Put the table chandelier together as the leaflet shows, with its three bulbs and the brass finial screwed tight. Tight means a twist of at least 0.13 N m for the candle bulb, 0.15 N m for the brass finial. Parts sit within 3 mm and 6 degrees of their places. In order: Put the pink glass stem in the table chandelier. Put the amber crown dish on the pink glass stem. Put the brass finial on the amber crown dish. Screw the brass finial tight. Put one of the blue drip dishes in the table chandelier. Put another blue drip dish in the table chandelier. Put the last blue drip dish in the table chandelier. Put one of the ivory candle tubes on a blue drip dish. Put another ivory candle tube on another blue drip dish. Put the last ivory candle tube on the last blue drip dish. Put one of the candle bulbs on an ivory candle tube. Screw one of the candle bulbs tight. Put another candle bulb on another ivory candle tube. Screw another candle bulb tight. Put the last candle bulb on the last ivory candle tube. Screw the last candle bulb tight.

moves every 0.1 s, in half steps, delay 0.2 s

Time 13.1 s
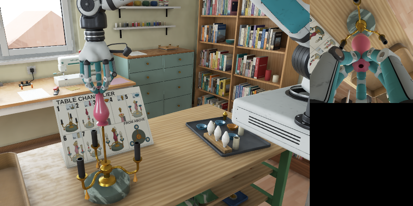C519 R453559448500600500412500452019t500484645i515495646m510514646r489515647l483494647e552471436

hold
R506496501
R507496500
hold
R504496499
hold
Ri485500492r515477483l520518484
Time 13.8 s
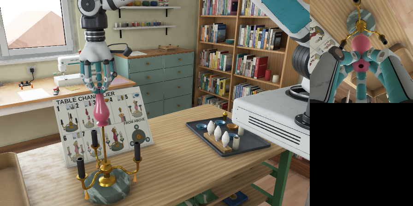C519 R453559448500600500412500452019t500484645i515495646m510514646r489515647l483494647e552470436

hold
R501496502
hold
R500498500
R503502498
R503504498
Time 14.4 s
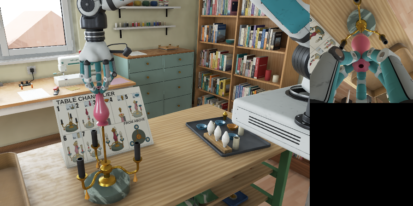C519 R453559448500600500412500452019t500484645i515495646m511514646r489515647l483494647e552471436

R504504499
hold
hold
hold
R506508498
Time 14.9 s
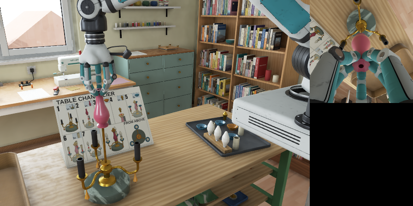C519 R453561448500600500412500452019t500484645i515495646m511514646r489515647l483494647e551471436

R507524500
R507542500
R507562500
R503576501t500513492i480506486m486482486r514480485l522507486
R503570501
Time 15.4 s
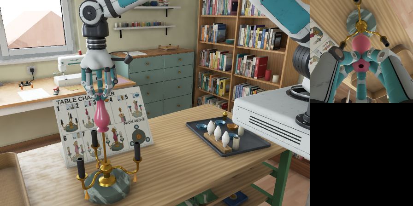C519 R454568448500600500412500452019t500484645i515495646m511514646r489516647l483494646e551472436

R506572498
R506572498i480505487l521510486
R504564499
R503554501
R504538499
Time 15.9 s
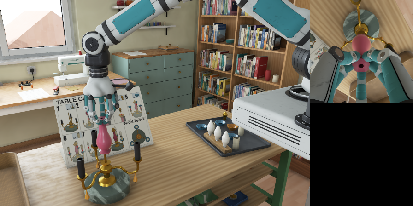C519 R454588448500600500412500452019t500484645i515496646m511513646r489515647l484493646e545478437

R504524499
R503514498m484484487l521511486
R502508499t500510494i484503490m488488490r511485490l516509490
Rt500504498i494501497m496496497r504495497l506503497
Rt500499500i501500500m501500500r500501500l499500500
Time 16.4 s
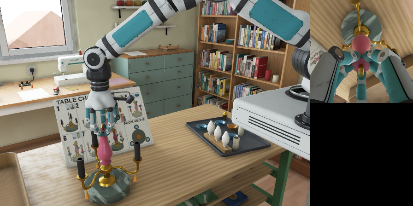C519 R453597448500600500412500452019t500484645i515496646m511513646r489515647l484493646e542483437

hold
Rt500499500m500501500r499500500
Ri500500499r499500500l499500500
Rt500497500i502499500m501503500r498502500l497499500
Rt500492500i508497500m504507500r496506500l493499500
Rt500490500i511496500m504509499r495506499l492499499
Rt500494500i508497500m503506500r497504499l494500500
